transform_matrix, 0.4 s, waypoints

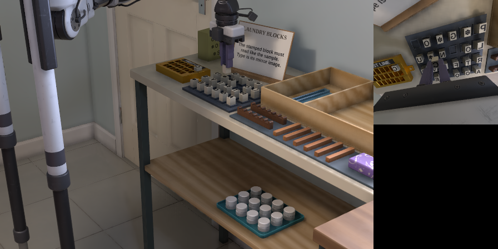R 716 -141 84, 0 -1 -100, -8 -100 1, 15. Base. Camera -503 -1459 690, 57 71 -41, 77 -63 -2
matrix: 0.997 -0.080 0.002 0.716 -0.080 -0.997 -0.011 -0.141 0.003 0.011 -1.000 0.084; gripper: 0.015
base: 0.000 0.000 0.000

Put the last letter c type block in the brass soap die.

matrix: 0.997 -0.079 0.000 0.720 -0.079 -0.997 -0.009 0.006 0.001 0.009 -1.000 0.080; gripper: 0.000
